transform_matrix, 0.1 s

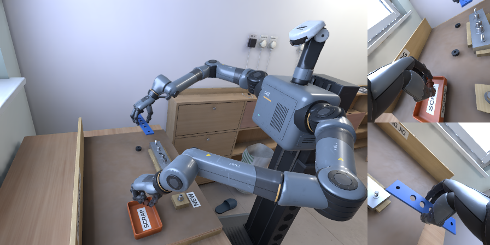R 659 -267 136, 1 1 -100, 96 29 1, 36, tips 17 20 123, 26 72 125, 6 73 124, -14 43 56. L 665 207 98, 4 -5 -100, -75 66 -6, 20, tips 17 -28 123, 25 -67 125, 6 -62 123, -14 -43 57. Base. Camera 711 678 637, -25 -85 -46, -97 22 12
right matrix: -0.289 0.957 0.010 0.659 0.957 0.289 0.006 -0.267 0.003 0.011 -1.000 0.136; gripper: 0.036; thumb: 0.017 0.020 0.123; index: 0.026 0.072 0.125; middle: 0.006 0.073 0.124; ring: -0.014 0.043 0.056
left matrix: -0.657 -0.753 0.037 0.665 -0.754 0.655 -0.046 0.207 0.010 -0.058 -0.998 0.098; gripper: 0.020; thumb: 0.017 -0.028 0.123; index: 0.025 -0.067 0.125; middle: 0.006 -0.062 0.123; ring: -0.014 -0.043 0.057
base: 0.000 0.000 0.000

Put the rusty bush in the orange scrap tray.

right matrix: -0.289 0.957 0.010 0.659 0.957 0.289 0.007 -0.267 0.004 0.011 -1.000 0.137; gripper: 0.022; thumb: 0.018 0.035 0.121; index: 0.025 0.065 0.123; middle: 0.006 0.065 0.122
left matrix: -0.672 -0.739 0.045 0.670 -0.741 0.671 -0.045 0.226 0.004 -0.064 -0.998 0.090; gripper: 0.006; thumb: 0.019 -0.042 0.119; index: 0.024 -0.055 0.121; middle: 0.006 -0.061 0.123; ring: -0.013 -0.043 0.057
